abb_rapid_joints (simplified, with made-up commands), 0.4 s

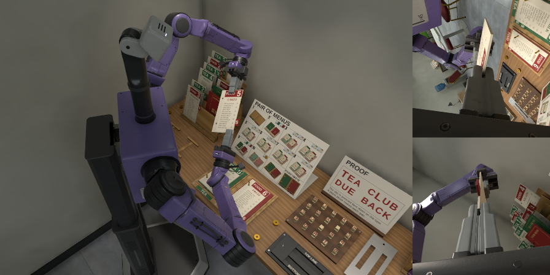R joints 50 37 81 118 94 -61 41, 379 75 302, 44 73 52, 64 16 -75, 2. L joints 148 25 -2 90 62 -119 -32, 439 242 386, -44 -73 -52, 64 16 -76, 2. Torso joints 832. Base. Camera 67 -757 1177, 17 68 -72, 97 -24 0
T_ROB_R: MoveAbsJ [50.2,37.3,80.6,117.9,93.7,-61.0,41.1], v10, fine, tool0;
T_ROB_R: g_MoveTo 1.9;
T_ROB_L: MoveAbsJ [147.8,24.8,-2.0,89.6,62.4,-119.1,-32.4], v10, fine, tool0;
T_ROB_L: g_MoveTo 1.9;
Set_torso [831.7];
Set_base [0.0,0.0,0.0];

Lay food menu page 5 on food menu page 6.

T_ROB_R: g_MoveTo 0.0;
T_ROB_L: MoveAbsJ [147.7,24.9,-2.0,89.5,62.5,-119.3,-32.2], v10, fine, tool0;
T_ROB_L: g_MoveTo 18.3;
